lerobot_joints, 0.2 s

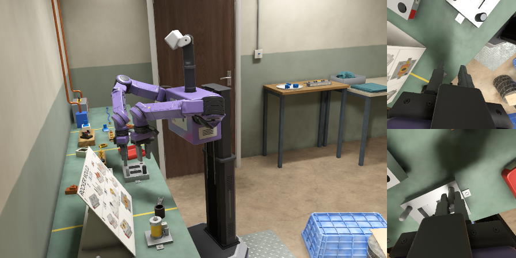R joints 115 19 62 104 -48 -80 124, 451 -21 76, 0 0 -100, -44 -90 0, 15. L joints 140 60 49 122 -40 -97 4, 429 241 163, 0 0 -100, -98 -21 0, 32. Torso joints 733. Base. Camera 868 1644 755, -42 -85 -31, -89 46 -4
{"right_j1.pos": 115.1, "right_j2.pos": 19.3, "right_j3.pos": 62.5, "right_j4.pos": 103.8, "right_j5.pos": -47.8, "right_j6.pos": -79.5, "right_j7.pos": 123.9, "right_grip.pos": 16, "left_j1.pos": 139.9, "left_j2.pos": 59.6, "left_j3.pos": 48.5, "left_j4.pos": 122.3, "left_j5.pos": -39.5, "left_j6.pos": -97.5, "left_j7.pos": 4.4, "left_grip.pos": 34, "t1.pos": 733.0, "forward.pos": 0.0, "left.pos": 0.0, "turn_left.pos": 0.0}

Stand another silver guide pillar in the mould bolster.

{"right_j1.pos": 114.7, "right_j2.pos": 19.1, "right_j3.pos": 62.1, "right_j4.pos": 103.8, "right_j5.pos": -48.4, "right_j6.pos": -78.9, "right_j7.pos": 123.9, "right_grip.pos": 0, "left_j1.pos": 140.0, "left_j2.pos": 59.6, "left_j3.pos": 48.5, "left_j4.pos": 122.3, "left_j5.pos": -39.5, "left_j6.pos": -97.5, "left_j7.pos": 4.4, "left_grip.pos": 34, "t1.pos": 733.0, "forward.pos": 0.0, "left.pos": 0.2, "turn_left.pos": 0.0}
